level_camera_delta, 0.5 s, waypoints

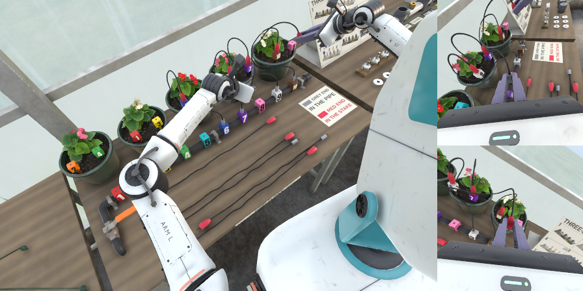R 250 561 843, -50 61 62, 63 -24 74, 17. L 40 607 642, 38 66 64, 83 6 -56, 13. Base. Camera 813, -10 83 55, 99 12 0

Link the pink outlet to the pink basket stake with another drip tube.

R490514577508525534483 L542570564525492479487 B500500500
